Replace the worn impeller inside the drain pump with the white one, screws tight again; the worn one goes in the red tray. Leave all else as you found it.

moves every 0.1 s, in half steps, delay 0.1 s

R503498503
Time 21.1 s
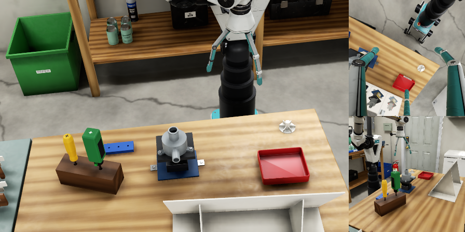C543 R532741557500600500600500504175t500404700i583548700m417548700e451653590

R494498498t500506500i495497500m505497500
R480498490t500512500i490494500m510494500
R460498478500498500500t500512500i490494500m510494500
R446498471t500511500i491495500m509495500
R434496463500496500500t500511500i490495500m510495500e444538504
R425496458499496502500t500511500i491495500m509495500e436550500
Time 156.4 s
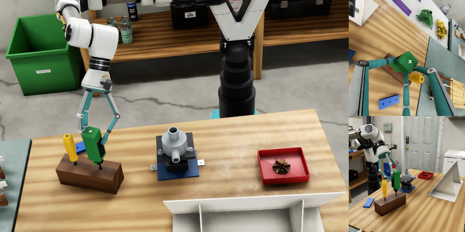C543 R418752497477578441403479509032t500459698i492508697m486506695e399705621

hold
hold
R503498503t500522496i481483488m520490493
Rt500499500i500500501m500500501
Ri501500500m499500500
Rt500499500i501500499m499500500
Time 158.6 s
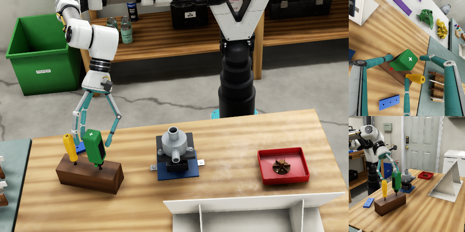C543 R418753497478577441403479509087t500448700i542525700m458524699e399706621

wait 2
R503498503
R509498502
hold
R509498502
hold
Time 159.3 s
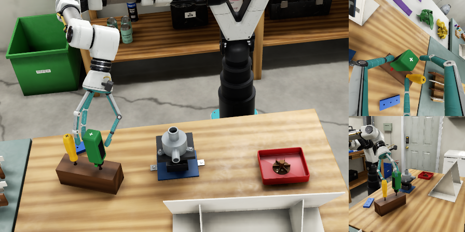C543 R419753497478577441403479509084t500451700i542525700m458524699e399705620

hold
hold
R503496500505506497500
R504494498511514494500
R505492494518522489500e523460456
R508492491522530487500
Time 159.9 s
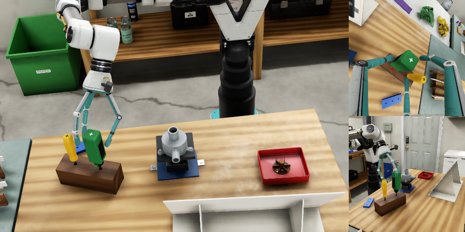C543 R419753496477580445403481512084t500451700i542525700m458524699e399704618

R508488491524534484500
R508488491526536483500
R508490491527536481500
R508490491527536481500
R505492491526538483500
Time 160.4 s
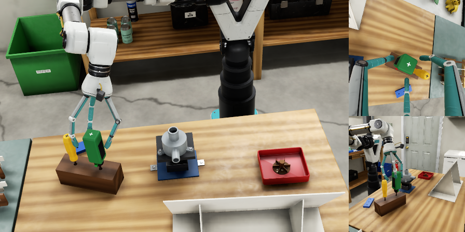C543 R420752496477591466406488533084t500451700i542525700m458524699e407694606

R504494493523538483500
R504496495516542485500
R504498495509544487500
R504498498503546487500
R503500500502546489500
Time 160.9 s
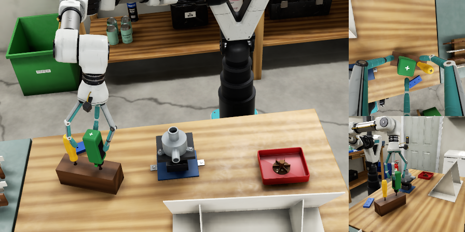C543 R421752495481597485419493558084t500451700i542525700m458524699e415691594

R501502498502548489500
R501502498502548489500
R503502500502548489500
R503502500502546489500e516502482
R502502501502546489500
